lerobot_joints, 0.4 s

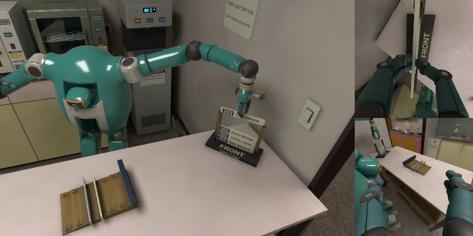R joints -1 56 51 132 128 -79 63, 276 -282 324, 41 86 -31, 91 -42 3, 126, tips 0 -75 146, 12 74 147, -12 74 147. L joints 81 119 -87 63 -76 91 -68, 200 774 228, -7 10 -99, 87 -48 -11, 0, tips 0 9 145, 12 -8 146, -12 -8 146. Torso joints 488. Base. Camera 1062 475 842, -80 0 -61, -3 100 4
{"right_j1.pos": -0.8, "right_j2.pos": 56.4, "right_j3.pos": 51.4, "right_j4.pos": 131.5, "right_j5.pos": 127.9, "right_j6.pos": -79.2, "right_j7.pos": 62.8, "right_grip.pos": 100, "right_thumb_x.pos": 0.0, "right_thumb_y.pos": -74.9, "right_thumb_z.pos": 145.6, "right_index_x.pos": 11.5, "right_index_y.pos": 73.6, "right_index_z.pos": 146.7, "right_middle_x.pos": -11.5, "right_middle_y.pos": 73.6, "right_middle_z.pos": 146.7, "left_j1.pos": 81.3, "left_j2.pos": 118.6, "left_j3.pos": -87.0, "left_j4.pos": 62.7, "left_j5.pos": -75.5, "left_j6.pos": 90.8, "left_j7.pos": -67.6, "left_grip.pos": 0, "left_thumb_x.pos": 0.0, "left_thumb_y.pos": 9.0, "left_thumb_z.pos": 144.8, "left_index_x.pos": 11.5, "left_index_y.pos": -8.4, "left_index_z.pos": 146.5, "left_middle_x.pos": -11.5, "left_middle_y.pos": -8.3, "left_middle_z.pos": 145.9, "t1.pos": 488.1, "forward.pos": 0.0, "left.pos": 0.0, "turn_left.pos": 0.0}

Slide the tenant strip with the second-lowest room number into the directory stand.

{"right_j1.pos": -0.8, "right_j2.pos": 56.3, "right_j3.pos": 51.4, "right_j4.pos": 131.6, "right_j5.pos": 128.0, "right_j6.pos": -79.2, "right_j7.pos": 62.9, "right_grip.pos": 100, "right_thumb_x.pos": 0.0, "right_thumb_y.pos": -74.9, "right_thumb_z.pos": 145.6, "right_index_x.pos": 11.5, "right_index_y.pos": 73.6, "right_index_z.pos": 146.8, "right_middle_x.pos": -11.5, "right_middle_y.pos": 73.6, "right_middle_z.pos": 146.8, "left_j1.pos": 78.7, "left_j2.pos": 115.2, "left_j3.pos": -90.8, "left_j4.pos": 58.4, "left_j5.pos": -71.1, "left_j6.pos": 89.3, "left_j7.pos": -70.3, "left_grip.pos": 0, "left_thumb_x.pos": 0.0, "left_thumb_y.pos": -12.0, "left_thumb_z.pos": 133.7, "left_index_x.pos": 11.5, "left_index_y.pos": 8.9, "left_index_z.pos": 138.1, "left_middle_x.pos": -11.5, "left_middle_y.pos": 8.6, "left_middle_z.pos": 137.1, "t1.pos": 487.9, "forward.pos": -0.1, "left.pos": 0.0, "turn_left.pos": 0.0}
